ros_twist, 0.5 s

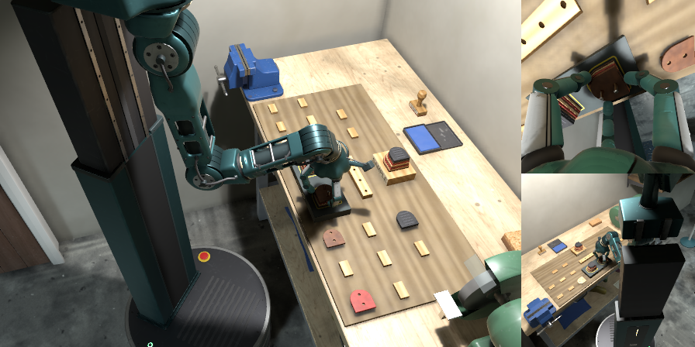R 371 168 909, 0 0 -100, -34 -94 0, 58, tips 0 -38 152, 31 18 152, -32 19 152. Base. Camera 550 -613 1870, -28 60 -75, 91 41 -1

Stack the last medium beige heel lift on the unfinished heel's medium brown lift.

twist: {linear: {x: -0.027, y: 0.028, z: 0.080}, angular: {x: 0.00, y: 0.00, z: 0.02}}
gripper: {position: 0.061}
thumb: {thumb_x: 0.000, thumb_y: 0.000, thumb_z: 0.000}
index: {index_x: 0.002, index_y: 0.001, index_z: 0.000}
middle: {middle_x: -0.002, middle_y: 0.003, middle_z: -0.001}
cmd_vel: {linear: {x: 0.000, y: 0.000}, angular: {z: 0.000}}
